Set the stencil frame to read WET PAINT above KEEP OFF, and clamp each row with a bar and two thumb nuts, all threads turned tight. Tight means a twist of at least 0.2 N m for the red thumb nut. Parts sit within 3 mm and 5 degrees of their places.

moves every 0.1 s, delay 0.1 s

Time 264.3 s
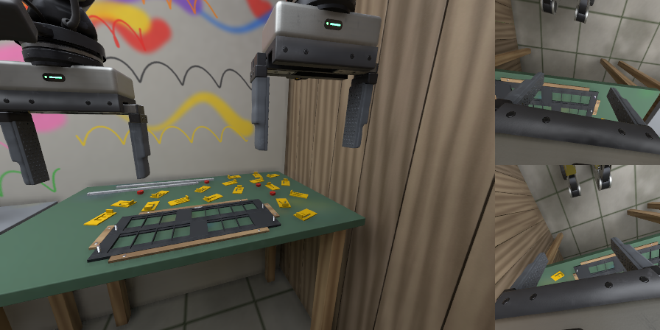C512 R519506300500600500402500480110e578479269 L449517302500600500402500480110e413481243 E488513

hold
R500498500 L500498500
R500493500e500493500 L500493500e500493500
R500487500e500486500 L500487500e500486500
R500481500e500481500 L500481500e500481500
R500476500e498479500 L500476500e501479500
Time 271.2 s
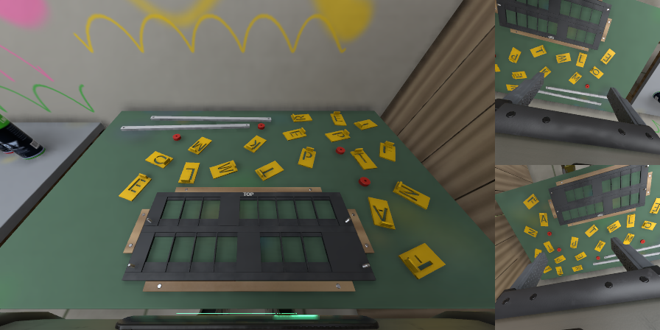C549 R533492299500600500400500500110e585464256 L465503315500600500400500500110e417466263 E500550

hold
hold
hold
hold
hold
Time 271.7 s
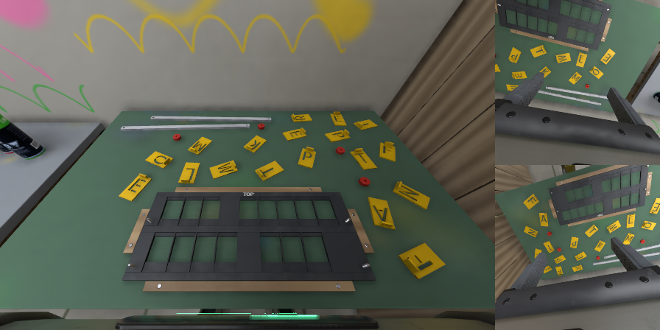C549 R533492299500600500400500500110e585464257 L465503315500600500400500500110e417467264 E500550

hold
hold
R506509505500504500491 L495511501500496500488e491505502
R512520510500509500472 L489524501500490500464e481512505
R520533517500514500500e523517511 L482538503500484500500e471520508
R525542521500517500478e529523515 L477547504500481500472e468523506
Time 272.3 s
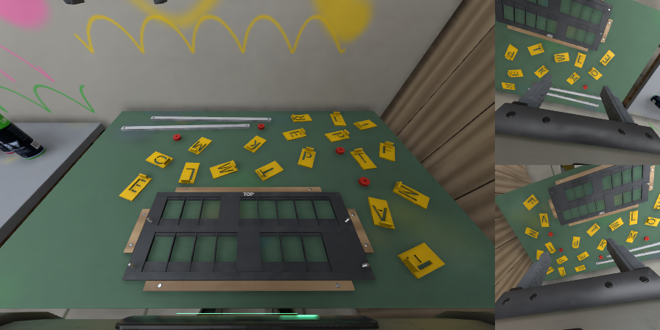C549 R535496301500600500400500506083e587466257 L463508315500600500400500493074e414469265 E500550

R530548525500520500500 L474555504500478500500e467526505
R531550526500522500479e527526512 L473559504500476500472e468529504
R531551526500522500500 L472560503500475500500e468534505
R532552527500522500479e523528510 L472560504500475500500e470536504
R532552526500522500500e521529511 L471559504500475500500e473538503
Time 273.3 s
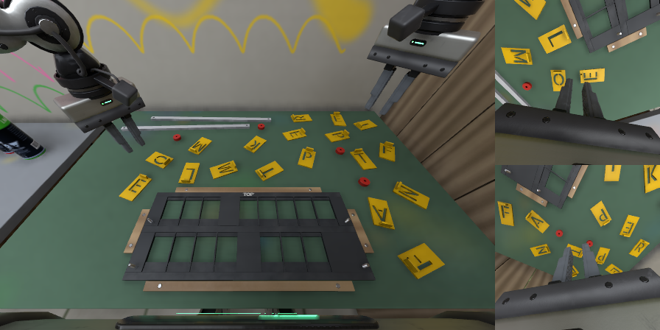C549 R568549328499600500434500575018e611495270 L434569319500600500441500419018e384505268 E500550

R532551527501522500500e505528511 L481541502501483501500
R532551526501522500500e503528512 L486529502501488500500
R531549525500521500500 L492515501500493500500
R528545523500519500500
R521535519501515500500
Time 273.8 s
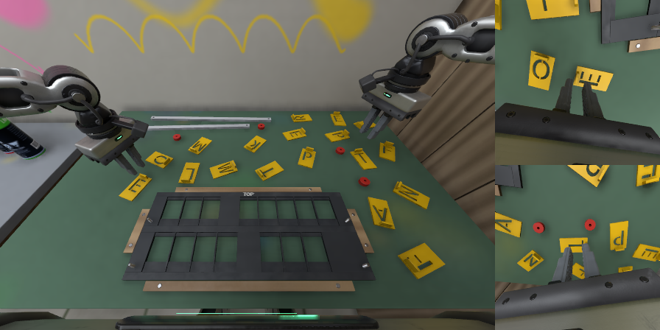C549 R585577342500600499469501595018e613510276 L425588320500600500466500406018e380515267 E500550

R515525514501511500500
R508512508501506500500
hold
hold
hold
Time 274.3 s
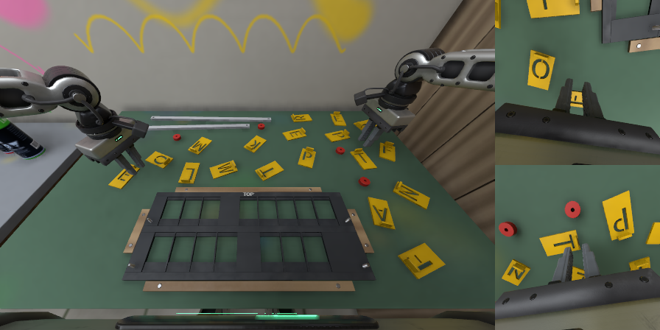C549 R592588347500600500486500599018e612515280 L425588320500600500466499406018e380515267 E500550

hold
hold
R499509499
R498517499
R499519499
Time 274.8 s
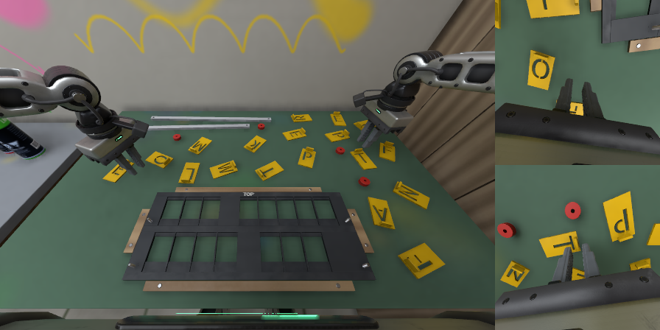C549 R592590347500600500486500599018e612516280 L425588320500600500466500406018e380515267 E500550

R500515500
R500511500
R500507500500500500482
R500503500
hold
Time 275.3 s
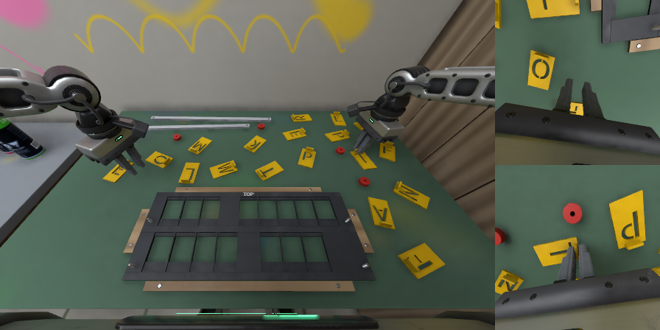C549 R592596347500600500486500599007e611519282 L425588320500600500466500406018e380515267 E500550

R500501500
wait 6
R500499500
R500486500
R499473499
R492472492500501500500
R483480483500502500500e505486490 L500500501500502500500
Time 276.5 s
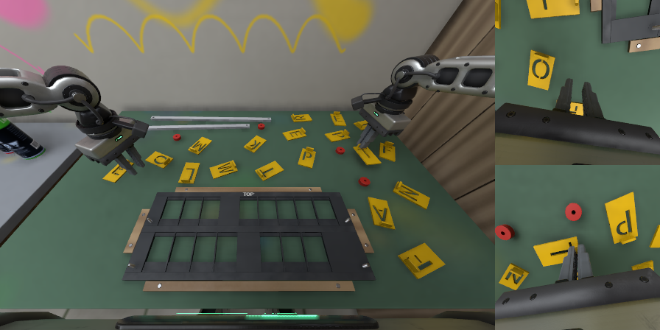C549 R591591347500600500486500599004e612517280 L425588320500600500466499406018e380515267 E500550

R473488473500503500500e508492487 L502500503500509500500
R466492465500503500500e511500485 L505499506500518500500
R461495459499503500500 L508498509500529500500
R458497457499504500500 L510498512500538500500
R456500456499504500500 L511500513500544500500
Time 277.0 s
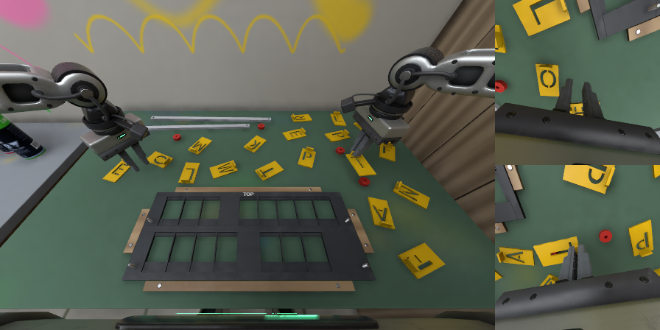C549 R574584330500600500491500600004e616514274 L427587323500600500437500422018e381514270 E500550

R456502456500504500500 L512499514500547500500
R458504458500504501500 L513500514500549500500e511498515
R461506461499504501500 L513500515500549500500e512497515
R469511469499503501500 L512502514500546500500e511499514
R478515478499502500500 L511502513500543499500e510500512
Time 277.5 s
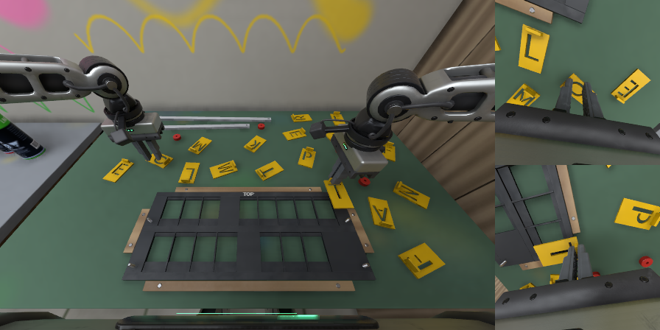C549 R554585310500600501498499600004e615512275 L433587330499600500401499489018e387514278 E500550

R489512488 L509501510500534500500e508502510
R496507496 L506501507500524500500e506502507
L503500504500513500500
L501500502500505500500
L500500500
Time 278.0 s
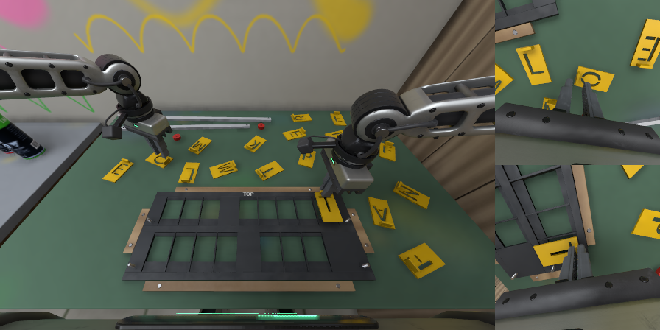C549 R548590303500600500500500600004e612512279 L437588335500600499410500543018e391514283 E500550

hold
L500501500
R501504500500500501500 L500505501
R501509500 L499509501
R501510499497500497500e492498509 L499511500
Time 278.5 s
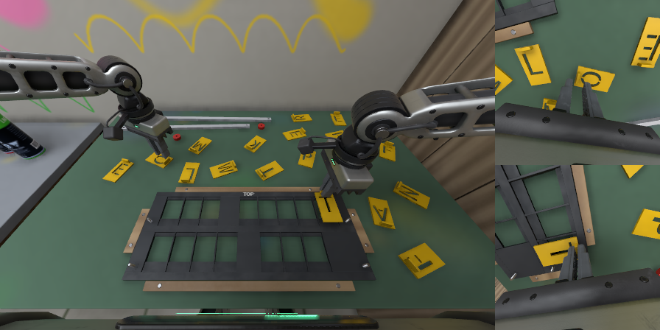C549 R549591304500600500500500600004e612513279 L437589335500600500410500543018e391514283 E500550

R500507499495500493500 L500510500
R500505500496500494500 L500510500
R500504500 L500509500
R499503501 L500507500
R498501502501500501500 L500506500
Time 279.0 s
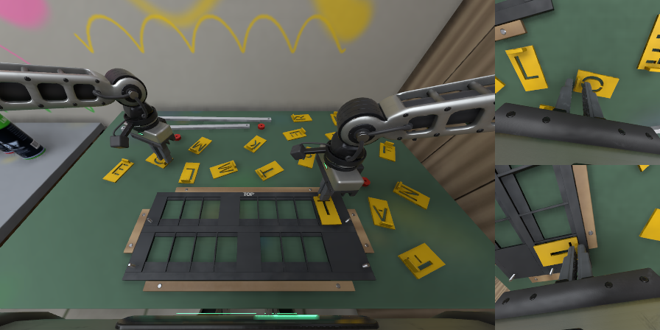C549 R549595303506600494500506600004e608512283 L437595335500600499410500543018e392517284 E500550

R499501502503500503500 L500505500
R500502501504500506500 L500504500
R500502501504500506500 L500503500
R500502500502500503510 L500503500500500500482
R500501500501500501500
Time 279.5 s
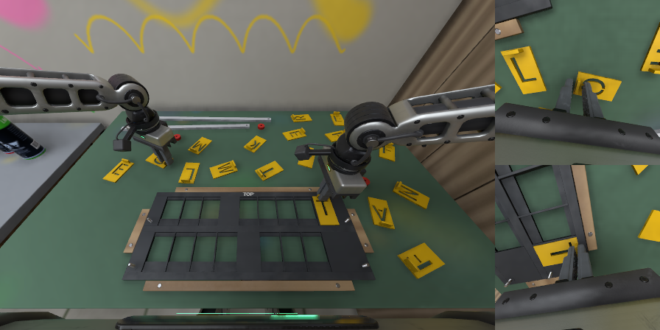C549 R548596304500600499500501600006e611514281 L437597335500600500410500543014e392518284 E500550

hold
hold
R500498500 L500498500
R500490500 L500485500
R502482501 L502471499501499500500
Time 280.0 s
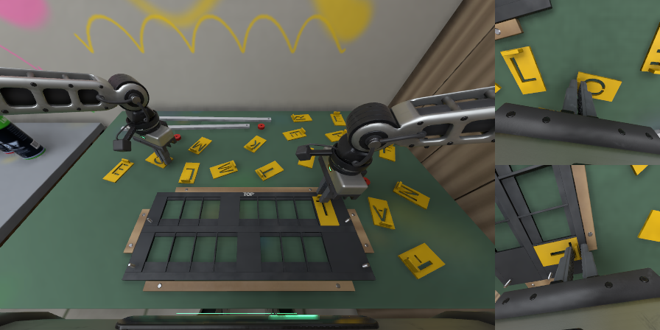C549 R549596304499600500500500600014e612514280 L437597335500600500410500543004e392518284 E500550

R510480502500496500500 L510471493501493500500
R521483503500491500503 L520479486500485500500
R535488506500486500500 L532487477499475500500
R546493507500482500504 L542491469499468500500e512487508
R553496508500479500500 L549494464500463500500e519483512
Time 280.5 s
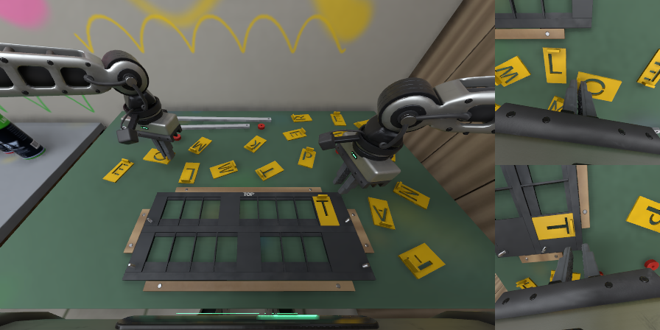C549 R560587306499600500485500599018e618514271 L447585327500600500401500517004e392513283 E500550

R555498509500477499500 L553495462500460499500e526483516
R557500509500476499500 L554496461500458499500
R557502509500476499500 L554498462500458499500
R555504509500478499500 L553500461500458499500
R550506509500479499500 L554501461500458499500e550484519
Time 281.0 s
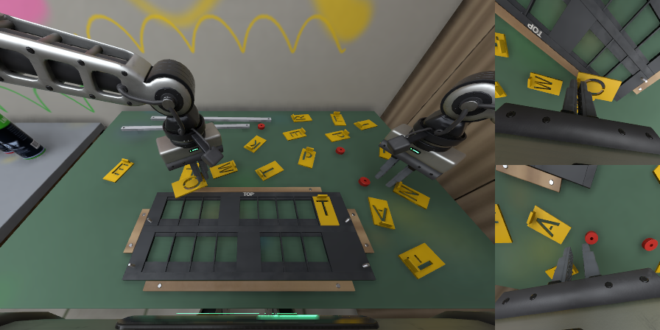C549 R589586310499600500446500584018e628522251 L475583307499600501416500446004e407504292 E500550

R540510507501483499500 L554503461500458499500e558484516
R529514504501488499500 L554505461499458499500e562486512
R515510502500494500500 L551506463499460499500e561491508
R505503501500498500500 L546507467500464499500
L537511474500471499500
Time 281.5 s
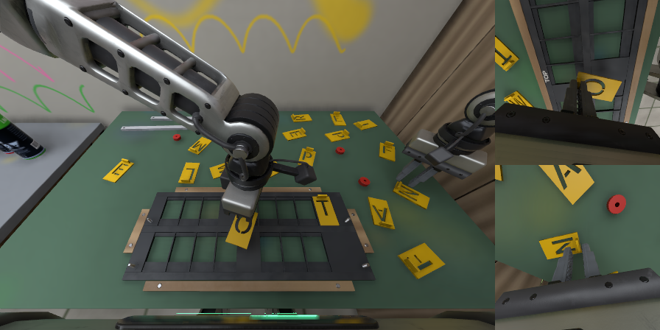C549 R605591313499600500429500570018e629526245 L503585287499600500474500403004e437497300 E500550

L527514481500479499500
L515511490500488499500
L505506497
hold
L500501501
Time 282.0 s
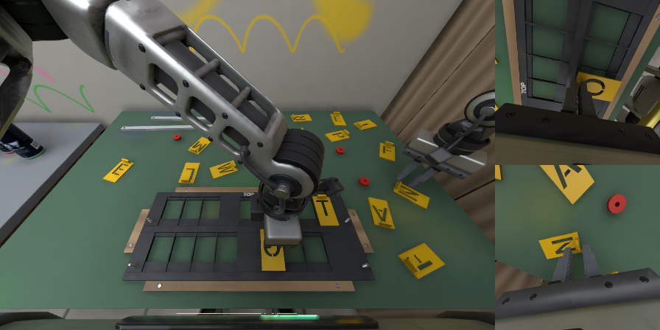C549 R605591313500600500429500570018e629526245 L512590280500600500500500400004e454498300 E500550

L500500501
hold
R499501500 L500501500
R499503500 L500506501
R499506500 L501511501499499499500
R500507500 L502511500497499496500
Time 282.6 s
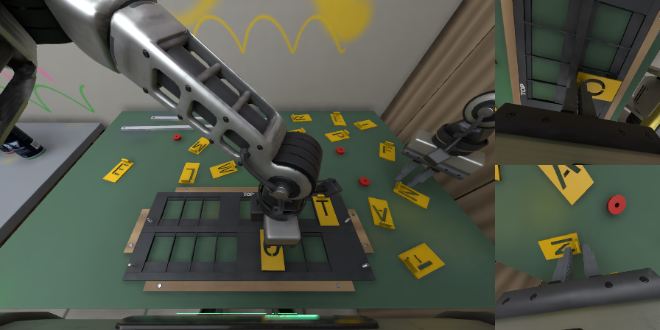C549 R605592313500600500429500570018e629526246 L512591280500600500500500400004e454498300 E500550

R500507500 L501508499495500493500
R500507500 L500505500496500494500
R500506500 L500504500
R500505500 L499502501
R500504500 L498501502501500501500
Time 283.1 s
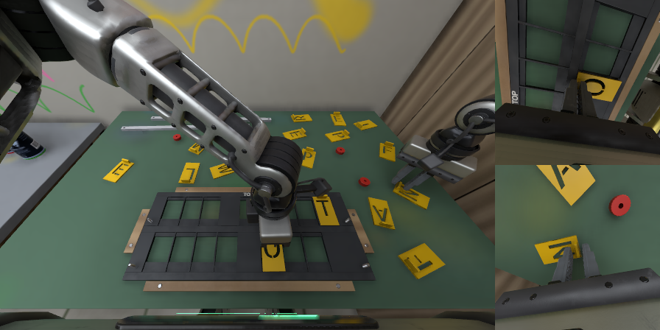C549 R605595313500600500429500570018e629526246 L513595280508600495501495400004e450503302 E500550

R500503500 L498501502503500503500
R500503500 L499502501504500506500
L500503501504500506500
R500501500500500500482 L500502500502500503510
L500501500501500501500
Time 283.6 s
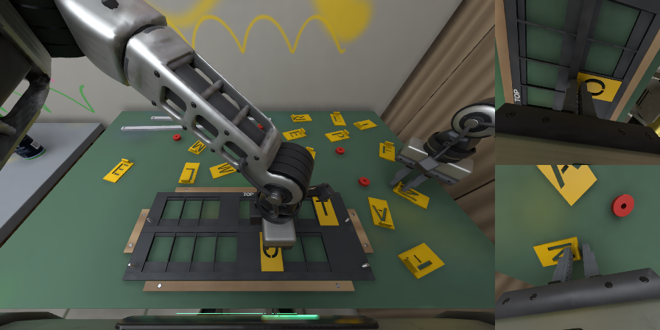C549 R605597313500600500429500570018e629526247 L512596280501600499500499400006e455501301 E500550

L501501500
hold
R500498500 L500498500
R500485500 L499490500
R498472500 L498481501
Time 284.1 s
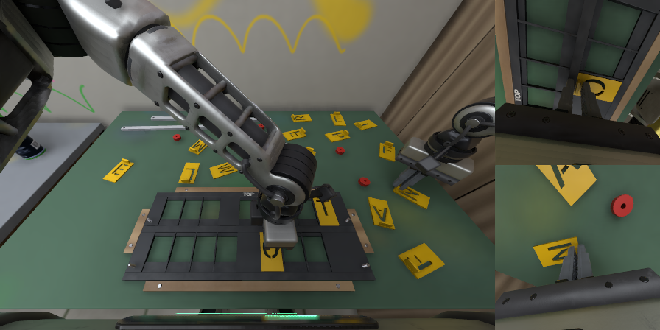C549 R605596313500600500429500570004e629526246 L513596280500600500500500400014e456501301 E500550

R488472498500504500500 L490479505500501500500
R474480497499509500500 L479483511500502500500
R458488495499514500500 L465488518500503500500
R445492493500518500500 L454491523500503500503e447493494
R436495491500521500500 L446493527500504500500e439496489
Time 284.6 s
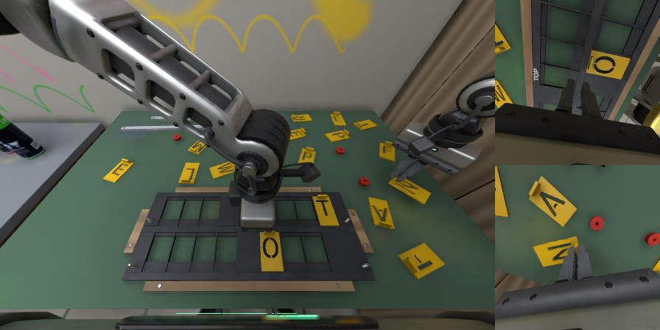C549 R591585311500600500440500580004e628524248 L501587286501600500497500400015e443497300 E500550

R432497491500523500500 L443494529500505500500e436501484
R431500491500524501500 L442495530500505501500e438505480
R431502490500524501500e474488549 L442496529500504501500e442508476
R434504491500522501500e468490551 L442497529500504501500e446510472
R439507492500520501500 L442498530500505501500e452512471
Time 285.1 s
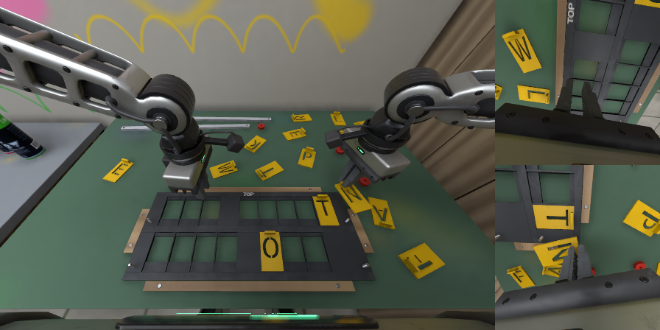C549 R556584306501600500478500598004e619516269 L471584301501600500489500401017e410497291 E500550

R451511494500517501500 L442500530500505501500e454522471
R465516495500512501500 L442501530500505501500e460525472
R481518498500507501500 L442503530500505501500e467527474
R494517500 L442503530501505501500e475524477
R500510501 L441505530501504501500e482518481
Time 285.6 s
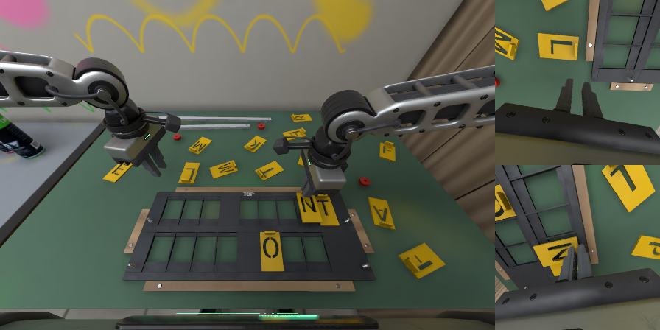C549 R537591303500600500500500600004e604515288 L440584317501600499480500402017e387509275 E500550

L442506530500504501500e488512486
R500500500 L445507528500504501500e493507491
L450508526500504501500
L461510522501504501500
L472514516
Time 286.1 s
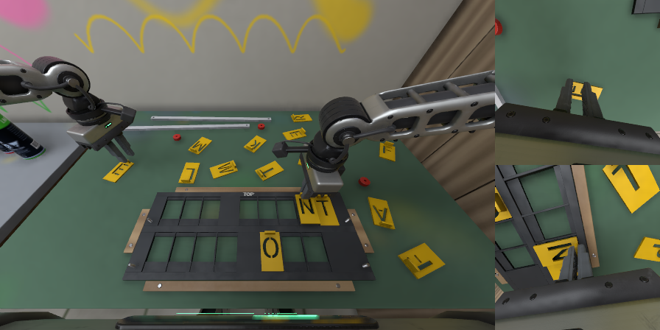C549 R537593303500600500500500600004e604516289 L411588331500600499473499404017e381516269 E500550

L485510508
L495504503500501500500
hold
hold
hold
hold
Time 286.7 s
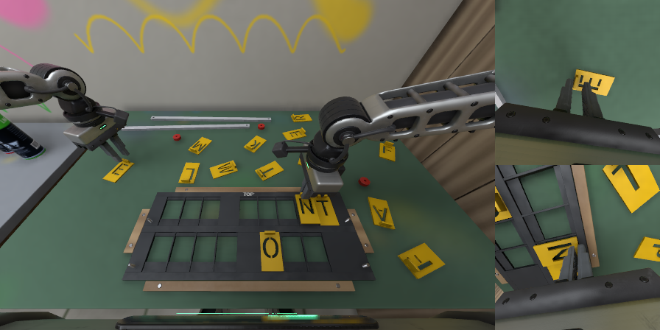C549 R537593303500600500500500600004e604516288 L406591334500600500471500404017e381518269 E500550

R501502500497500496500 L499503502
R501504499495500493500 L497507503
R500505500496500495500 L497509502500499500500
R500505500 L499508501
R500503501 L500506500
R498501502 L500505500
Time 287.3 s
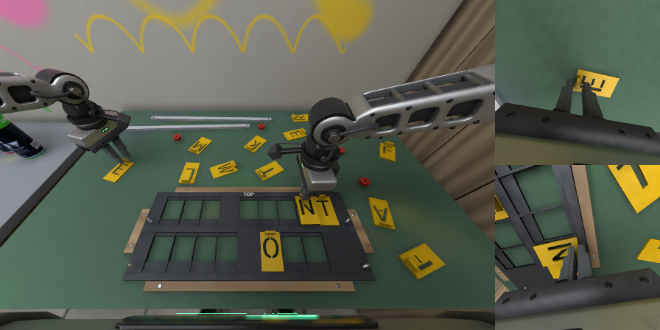C549 R537595303506600495500505600004e600516292 L405594335500600500472500404017e381519270 E500550

R498501502502500503500 L500505500e499506500
R499502501505500506500 L500504500e499507500
R500502501505500506500 L500503500
R500502500502500503510 L500502500500500500483
hold
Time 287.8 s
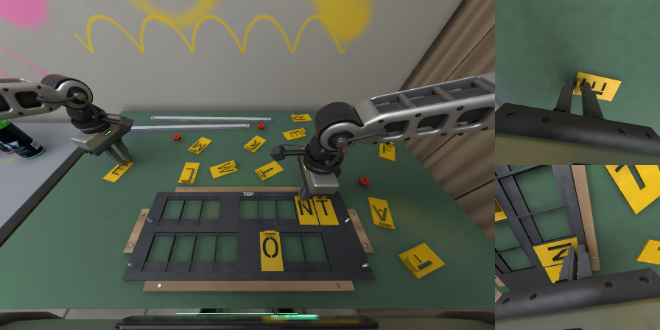C549 R536596304501600499500501600004e603517290 L405597335500600500472500404017e381521271 E500550

hold
hold
R500498500 L500498501
R500490500 L500485501
R501481502 L502472499
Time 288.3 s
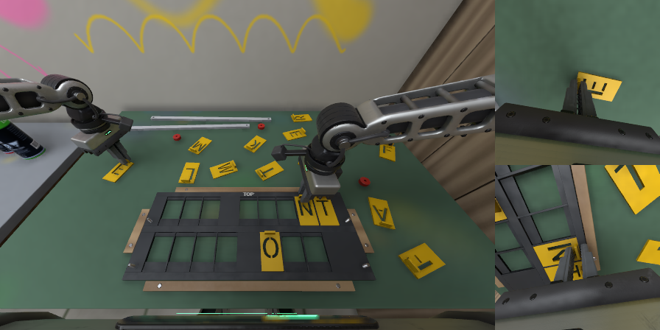C549 R537595303500600499500501600014e603517289 L405596335500600500472500404004e381521270 E500550

R504479510501503500500 L509472492500499500500
R507483522501506500503 L518481485500498500500
R512489535500509500500 L530488477500497500500
R516493546500512500500 L540492470500495500500
R519497553500514500500e494500505 L547494464499494500500
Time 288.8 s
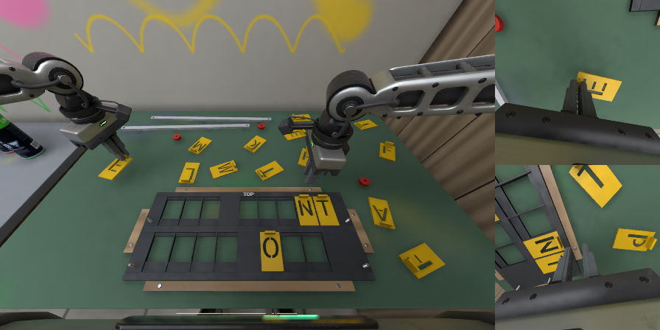C549 R540587315500600500510500599017e605514287 L415585328500600501475501403004e379518266 E500550

R519500556500515500500 L550495462499494500500
R518502555500515500500 L551496461500494499500e506491507
R517505551500513500500 L552498461500494499500e509490513
R514510541501510499500 L552500461499494499500e514489520
R510514529501508499500 L552503460499494499500e521488527
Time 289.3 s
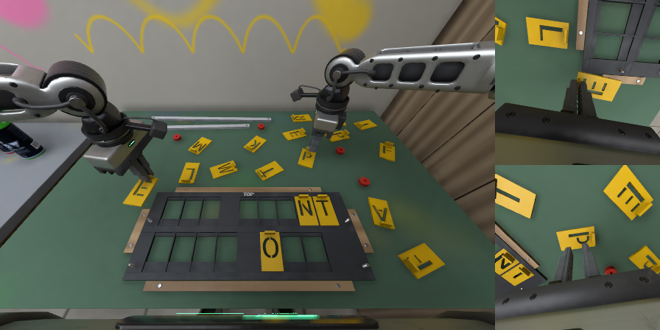C549 R550588343500600499535501594017e600516292 L441583308500600501486501401004e381515268 E500550

R505511515 L552504460499494499500
L552505461499494499500
L549506463499494500500
L545507465500495500500
L537511472500496499500e544497531
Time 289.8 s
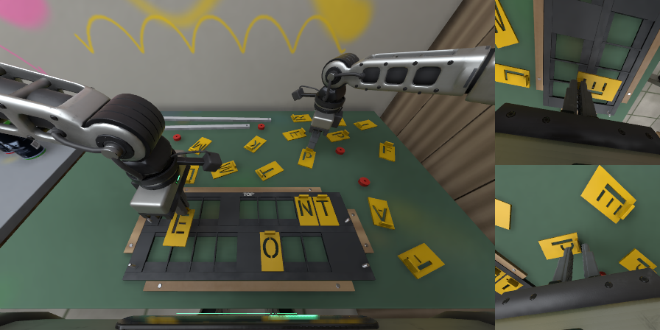C549 R552591348500600500540500592017e596519295 L467585287499600500497500400004e397509286 E500550

R500500500 L527516480499497499500e536502523
L515518490
L505517497
L500510499
hold
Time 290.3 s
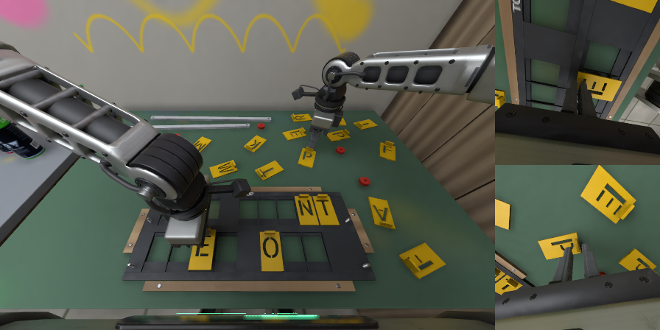C549 R552591348500600500540500592017e596519294 L477593280500600500500500400004e412510297 E500550

L500500500
hold
R500501500 L500501500500500499500
R500504500 L500502499498500496500
R500507500 L500503499495499493500
R500508500 L500504499496499494500
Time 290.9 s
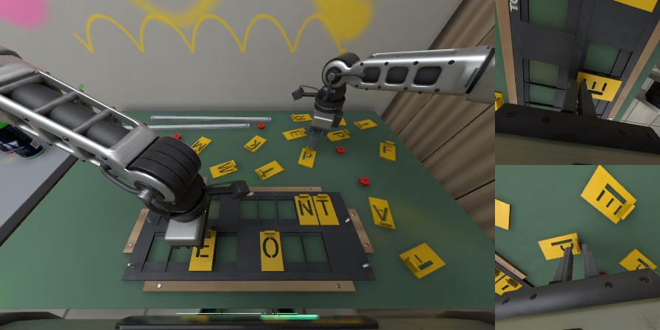C549 R552591348500600500540500592017e596519295 L477593280502600499500499400004e411511297 E500550

R500508500 L500504500
R500507500 L499503501
R500506500 L498501503500500501500
R500505500 L499501502502500503500
R500504500 L500502501504500506500
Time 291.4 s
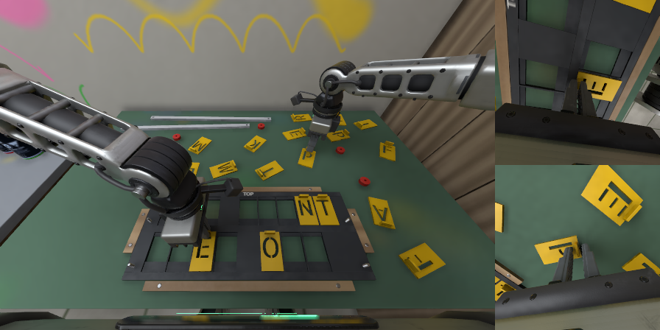C549 R552595348500600500540500592017e596521295 L476595280507600495501495400004e406514295 E500550

R500503500 L500502500504500506500
R500502500500500500483 L500502500502500503510
hold
hold
hold
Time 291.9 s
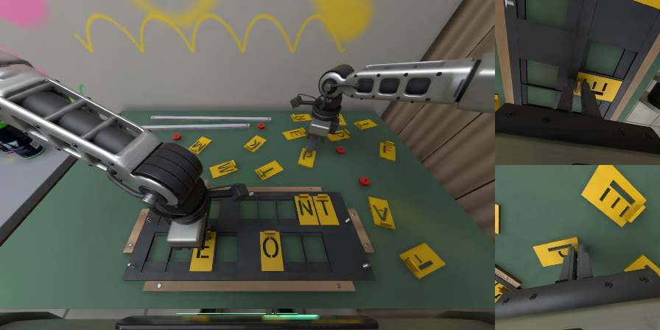C549 R552597348500600500540500592004e596521295 L476596280500600500501500400014e412513298 E500550

R500497500 L501498500
R500485500 L500490499
R498473499 L498481500
R491472492500498500500 L489479505
R481479483500495500500 L478482511
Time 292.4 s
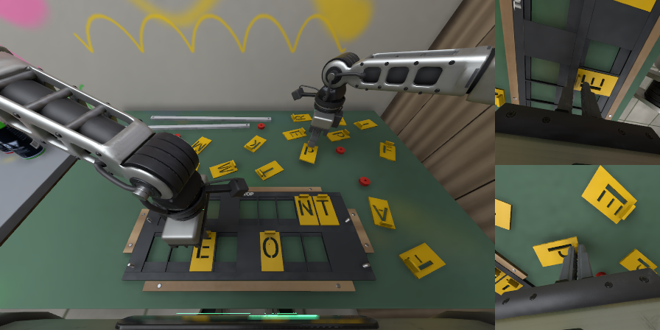C549 R551589348500600500540500592004e597519294 L476590280501600500501500400014e411510296 E500550

R468487472500493500500 L464487517e456495467
R458492464499491500500 L453491522
R452495458499489500500e485489507 L446492526501500501500
R449497455500488500500 L442492528
R449500454500488500500 L440491528
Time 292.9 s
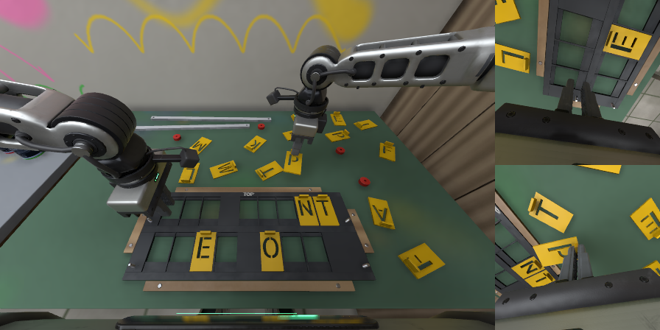C549 R531584330501600500524500597004e594513295 L453585291501600500501500400014e388510277 E500550

R448502455499488501500 L440491527
R450505457499489501500 L443492527
R455507461500490500500 L448493525
R465511469500491500500 L458494520500500501500
R474515477499494501500e474505508 L469495515
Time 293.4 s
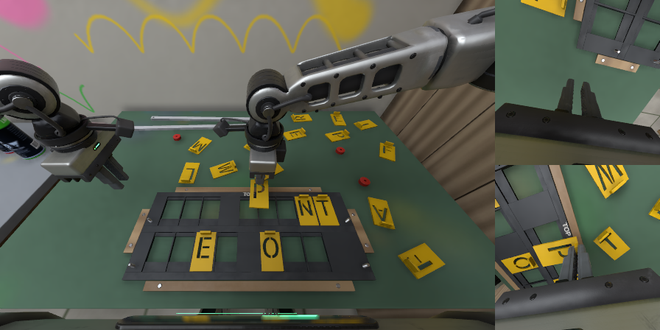C549 R506586308501600501504499600004e577511302 L424580305501600500501500400014e374519254 E500550

R487518488499497501500e484507505 L484497509
R496516496
R500510500
hold
hold
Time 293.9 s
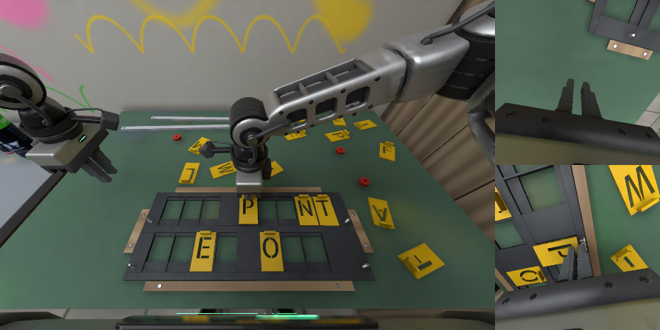C549 R501593303500600500500500600004e569515305 L418579308500600500501500400014e373521251 E500550

hold
R501502500497500496500
R501504499495500493500
R501505499496500495500
R500504500499500498500
R500503501
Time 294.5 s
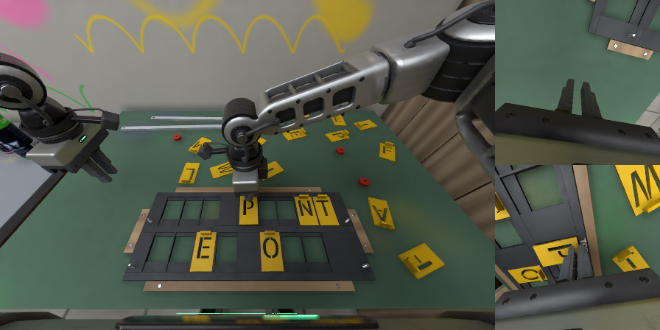C549 R501595303506600495500505600004e566516306 L418580308500600500501500400014e373521252 E500550

R498502502
R498502502502500503500
R500502501504500506500
R500502500504500506500
R500501500502500503510
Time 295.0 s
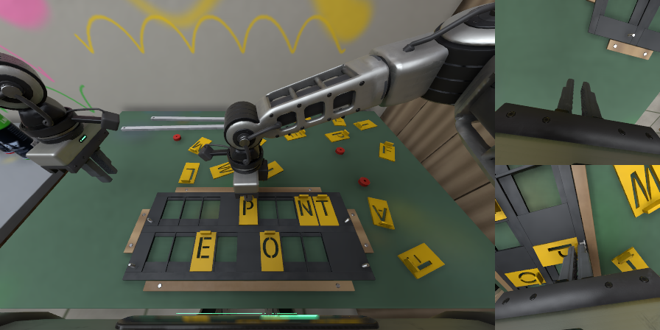C549 R501596304503600498500502600004e567517306 L418579308500600500501500400014e373521252 E500550

R500501500501500501500
hold
hold
hold
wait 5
R500498500 L501500500500499500500
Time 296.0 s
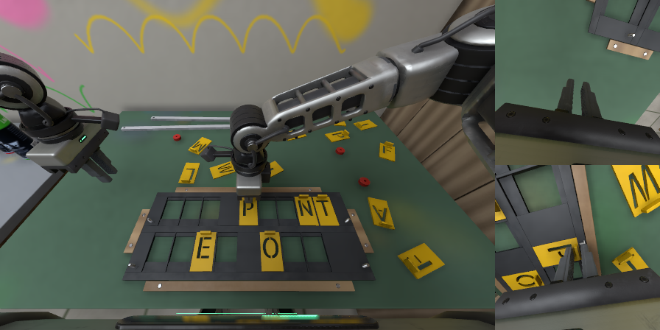C549 R501596303500600500500500600014e569517305 L418579308500600500501500400014e373521252 E500550

R500490500 L510501504500492500500
R501481501500501500500 L523503508500482500503e509486522
R507479509500505500500 L537505513500471500500
R514482519500509500500 L547505516500463500500
R522488530500515500500 L555506518500457500500
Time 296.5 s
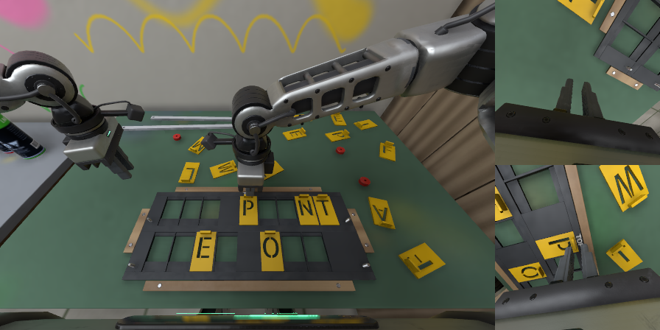C549 R503589306500600500505500600014e571513304 L430581312500600500532500405017e377516261 E500550

R528492539500520500503 L559507519500453499500
R533495545500523500500e523498492 L560508520501452499500e544486549
R536495548500524500500 L560508520501452500500
R536496549500525500500 L560507520501452500500
R536498549500526500500 L560507520500452499500
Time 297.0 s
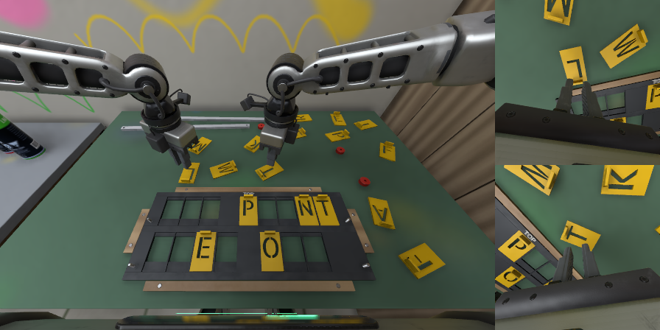C549 R519585328499600500542501591017e582512301 L461585322499600500592501462017e398508287 E500550

R536500549500526499500 L556506519500454499500
R537502549501525499500 L552507517501458499500e550499522
R536503549501525499500 L542511514501466499500
R536504548501525500500 L529513510501476500500
R533506546501523500500 L514510506500487500500
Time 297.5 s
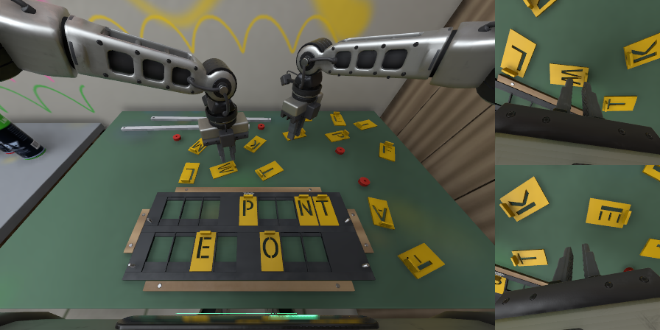C549 R538586354500600499579500561017e585516300 L487589331500600500594500533017e425508302 E500550

R530507543501521500500
R523510534500517499500 L500500500
R516513524500513499500 L500500500
R508510513
R502505505 L500500500
